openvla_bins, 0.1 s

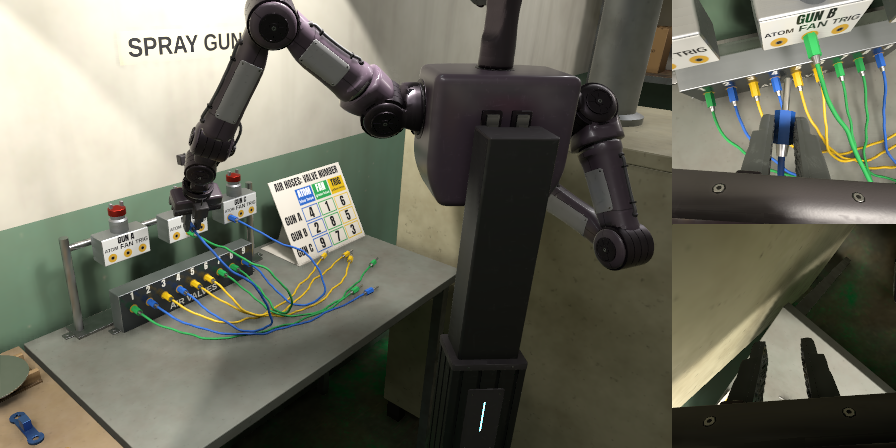R 464 -2 1630, -12 64 76, -7 76 -65, 28. L -352 2 1367, -28 62 73, 86 -18 48, 16. Base. Camera 846, 3 -92 -40

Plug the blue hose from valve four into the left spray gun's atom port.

128 128 128 128 128 128 66 114 133 116 129 119 123 1 128 128 128
